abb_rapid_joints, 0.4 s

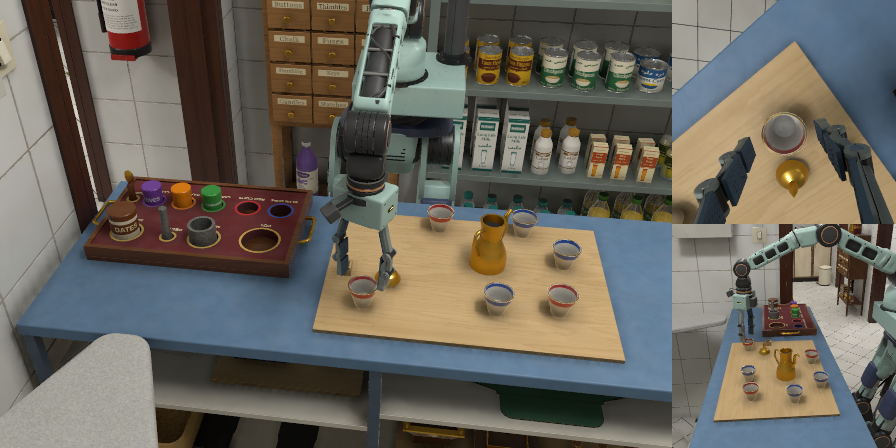R joints -1 58 -5 58 4 64 20, 682 -14 88, 0 -1 -100, -40 -92 1, 72. Torso joints 417. Base. Camera 1681 76 904, -81 -11 -58, -14 99 0
MoveAbsJ [-1.1,58.1,-4.6,58.4,3.9,63.6,20.3], vmax, fine, tool0;
g_MoveTo 71.8;
Set_torso [416.9];
Set_base [0.0,0.0,0.0];

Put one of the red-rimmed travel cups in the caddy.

MoveAbsJ [-0.9,58.4,-4.4,58.9,4.0,62.7,20.1], vmax, fine, tool0;
Set_base [0.1,0.0,0.0];
